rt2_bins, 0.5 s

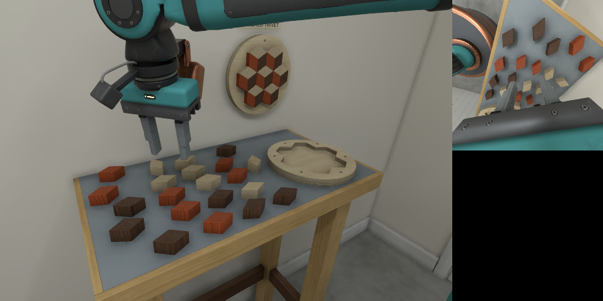R 365 425 146, 14 -11 -98, 59 81 0, 45. Camera -51 461 342, 85 -28 -44, -30 -95 2

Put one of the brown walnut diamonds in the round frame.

0 112 174 80 143 146 111 150
